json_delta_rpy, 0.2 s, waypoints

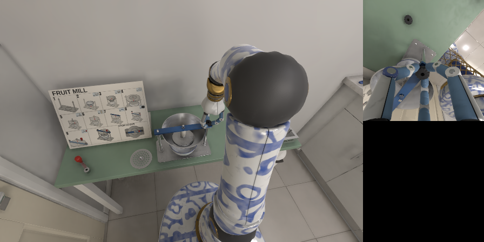R 436 -70 1002, 1 1 -100, -100 -6 -1, 22, tips 0 -18 146, 14 5 145, -18 14 146. Base. Head -11 50. Camera 16 135 1548, 63 -12 -77, -19 -98 0

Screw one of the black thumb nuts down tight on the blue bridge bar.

{"arm": {"position": {"x": -0.6, "y": 3.2, "z": 0.8}, "rotation": {"roll": 0.1, "pitch": 0.0, "yaw": -0.5}, "grip": 0.04, "thumb": {"thumb_x": 1.0, "thumb_y": 19.0, "thumb_z": -10.4}, "index": {"index_x": -29.8, "index_y": 4.4, "index_z": -15.5}, "middle": {"middle_x": 19.2, "middle_y": -30.8, "middle_z": -19.6}}, "base": {"forward": 0.1, "left": 0.2, "turn_left": 0.0}}
